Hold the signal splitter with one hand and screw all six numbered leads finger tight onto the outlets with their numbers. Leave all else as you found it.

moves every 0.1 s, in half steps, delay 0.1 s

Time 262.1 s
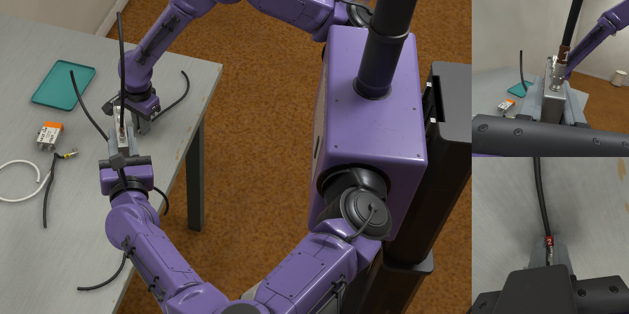C551 R451814524500600501581500441012e503694522 L452738456480500598598502520024e509710337

R500420500500498500500 L505498520515500425500
R500396498500492498500e536434508 L505498520515500425500
R500382496498482498500 L503498520515500425500
R502374490494462498500 L503498522515500425500
R501370488490442498500 L503498522515500423500
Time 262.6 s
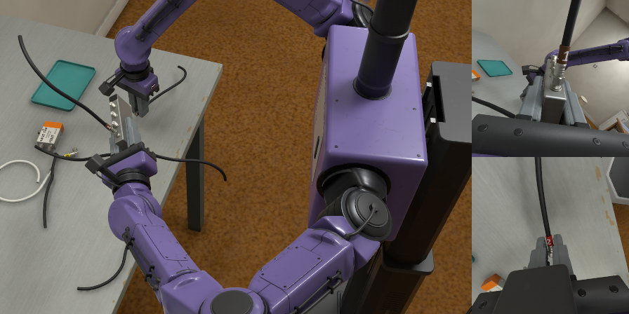C551 R451794523500600500585500447012e509681523 L452738460480500598583446517024e506707341

R501366484488424499500 L505498522515500423500
R501364482486414501500 L503498522515500425500
R501362480486408503500e555468564 L503500522515500425500
R501364478484406505500 L503500522515500425500
R501364474484406507500 L503500520515500429500
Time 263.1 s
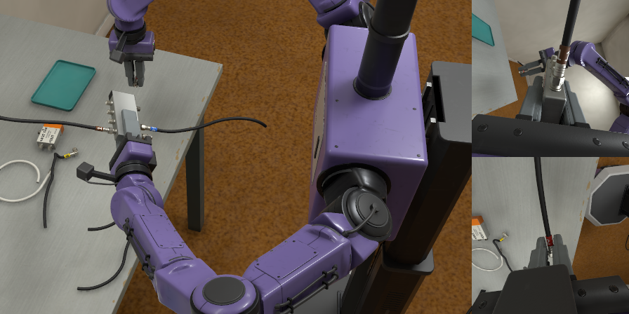C551 R451765519502600491600499503012e521669533 L453738465480500598539408508024e503705344

R501366468484406509500 L503498518513500437500
R502372454484406511500 L503498512510500454500
R501382438483408513500 L502498508507500468500
R498404418483408513500e495510512
R494428402483408515500
